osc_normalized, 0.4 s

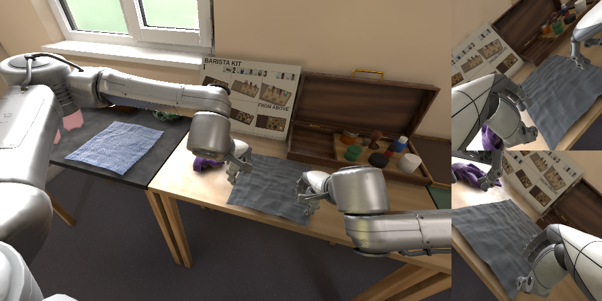R 517 -89 57, -1 0 -100, 97 25 -1, 37, tips 14 25 134, 25 77 136, 7 78 135, -11 44 71. L 526 107 101, 0 0 -100, -97 24 0, 38, tips 14 -25 134, 26 -79 135, 7 -80 135, -11 -44 71. Base. Head 17 41. Camera 136 26 549, 71 22 -66, 29 -96 0

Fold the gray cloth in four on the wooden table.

[-0.002, 0.002, -0.130, 0.000, 0.000, 0.000, 0.27, 0.000, 0.000, 0.000, 0.000, 0.000, 0.000, 0.000, 0.000, 0.000, 0.000, 0.000, 0.000, -0.021, -0.027, -0.285, -0.003, 0.006, -0.013, 0.42, 0.004, 0.023, 0.005, 0.000, 0.000, 0.000, 0.000, 0.005, 0.005, 0.000, -0.002, 0.011, 0.000, 0.000, 0.000, 0.000, 0.000]
